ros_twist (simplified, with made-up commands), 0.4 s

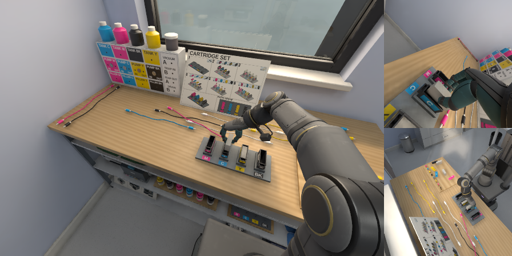R 418 186 97, 0 0 -100, 0 100 0, 14, tips 13 25 104, 20 52 106, 6 51 105. Base. Camera 15 188 552, 65 25 -72, 36 -93 0

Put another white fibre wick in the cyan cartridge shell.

twist: {linear: {x: 0.000, y: 0.000, z: 0.000}, angular: {x: 0.00, y: 0.00, z: 0.00}}
gripper: {position: 0.000}
thumb: {thumb_x: 0.000, thumb_y: 0.000, thumb_z: 0.000}
index: {index_x: 0.000, index_y: 0.000, index_z: 0.000}
middle: {middle_x: 0.000, middle_y: 0.000, middle_z: 0.000}
cmd_vel: {linear: {x: 0.000, y: 0.000}, angular: {z: 0.000}}
